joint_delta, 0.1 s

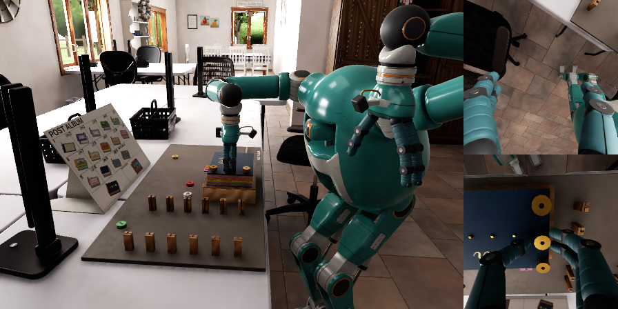R joints 103 47 -65 110 -91 95 -162, 444 -50 869, -1 1 -100, 39 92 1, 26, tips 0 -22 145, 12 21 146, -12 21 146. L joints 86 130 -42 120 -55 97 -66, 319 423 1053, 0 0 -100, 0 -100 0, 126, tips 0 75 145, 12 -74 147, -12 -74 147. Torso joints 391. Base. Camera 776 847 1275, -33 -88 -35, -94 35 1

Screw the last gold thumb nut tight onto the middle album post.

R500500500498500501438501t500501500i500500500m500500500 B500500500
